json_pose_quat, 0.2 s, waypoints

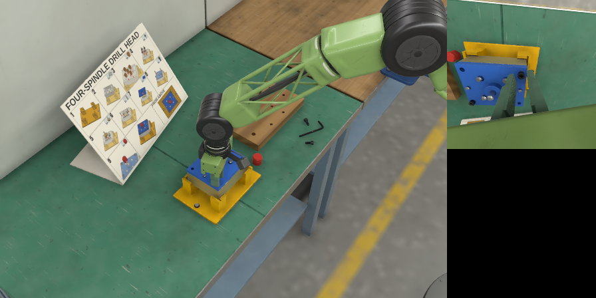R 943 278 121, 0 1 -100, -10 100 1, 22. Base. Camera 586 1025 1202, 27 -60 -75, -91 -42 0
{"arm": {"position": [0.943, 0.278, 0.121], "rotation": [0.000, 0.048, -0.999, -0.003], "gripper": 0.022}, "base": [0.000, 0.000, 0.000]}

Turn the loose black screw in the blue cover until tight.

{"arm": {"position": [0.943, 0.278, 0.115], "rotation": [-0.001, 0.042, -0.999, -0.004]}, "base": [0.000, 0.001, 0.000]}
